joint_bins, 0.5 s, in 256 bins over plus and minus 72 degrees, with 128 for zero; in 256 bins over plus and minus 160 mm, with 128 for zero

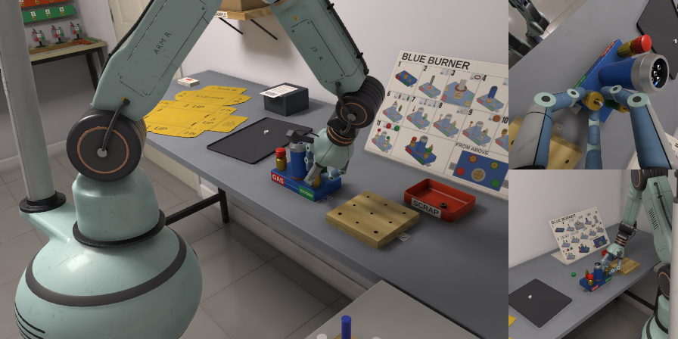R joints 41 29 115 45 55 -82, 360 -162 917, 17 52 -84, 97 5 22, 25, tips 0 -22 146, 18 10 146, -16 11 146. Torso joints 276. Base. Camera -367 -664 1404, 64 61 -46, 65 -75 -9

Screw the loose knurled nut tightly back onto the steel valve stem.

128 128 128 128 128 227 15 128 128 128 127 128 128 128 127 128 128 128 128 128
